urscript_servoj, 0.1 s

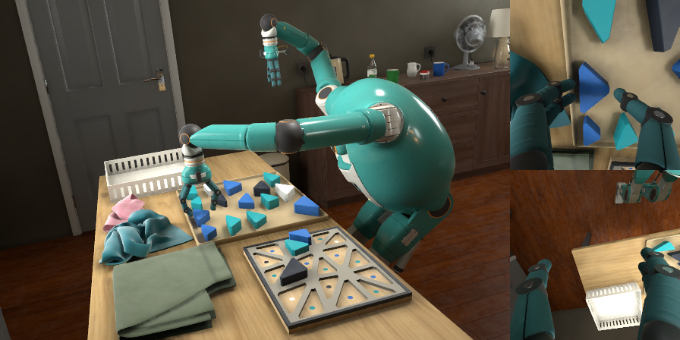R joints 84 130 -14 108 -45 116 120, 299 -400 1093, 0 0 -100, 0 100 0, 126, tips 0 -75 146, 12 74 147, -12 74 147. L joints 119 49 -79 58 -85 90 -137, 668 187 807, 0 1 -100, -99 -14 0, 56, tips 0 37 146, 12 -36 147, -12 -37 147. Torso joints 319. Base. Camera 658 1480 1361, -12 -94 -33, -98 16 -9
servoj([1.4657, 2.2749, -0.2484, 1.8908, -0.7782, 2.0233, 2.0942]) # right
rq_move(0) # right
set_thumb([0.000, -0.075, 0.146]) # right
set_index([0.012, 0.074, 0.147]) # right
set_middle([-0.012, 0.074, 0.147]) # right
servoj([2.0757, 0.8594, -1.3839, 1.0103, -1.4761, 1.5639, -2.3923]) # left
rq_move(142) # left
set_thumb([0.000, 0.037, 0.146]) # left
set_index([0.012, -0.036, 0.147]) # left
set_middle([-0.012, -0.037, 0.147]) # left
set_torso([0.319])
set_base([0.000, 0.000, 0.0000])

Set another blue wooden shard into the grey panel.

servoj([1.4668, 2.2752, -0.2496, 1.8911, -0.7781, 2.0233, 2.0938]) # right
servoj([2.0627, 0.8570, -1.3858, 1.0126, -1.4811, 1.5501, -2.3907]) # left
rq_move(149) # left
set_thumb([0.000, 0.035, 0.146]) # left
set_index([0.012, -0.034, 0.146]) # left
set_middle([-0.012, -0.035, 0.147]) # left
set_base([0.000, 0.000, 0.0001])
